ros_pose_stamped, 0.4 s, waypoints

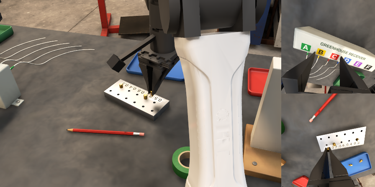R 395 -162 56, 3 2 -100, 46 89 3, 8. L 399 292 116, 3 2 -100, -2 100 2, 75. Camera -88 -251 443, 76 18 -63, 19 -98 -6
right_pose: {position: {x: 0.3953, y: -0.1619, z: 0.0560}, orientation: {x: 0.234, y: 0.972, z: 0.011, w: 0.012}}
right_gripper: {position: 0.0075}
left_pose: {position: {x: 0.3987, y: 0.2921, z: 0.1162}, orientation: {x: -0.009, y: 1.000, z: 0.011, w: 0.015}}
left_gripper: {position: 0.0750}

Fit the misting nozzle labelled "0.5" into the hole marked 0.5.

right_pose: {position: {x: 0.3944, y: -0.1658, z: 0.0455}, orientation: {x: 0.237, y: 0.972, z: 0.006, w: 0.007}}
right_gripper: {position: 0.0000}
left_pose: {position: {x: 0.3987, y: 0.2919, z: 0.1162}, orientation: {x: -0.009, y: 1.000, z: 0.011, w: 0.015}}
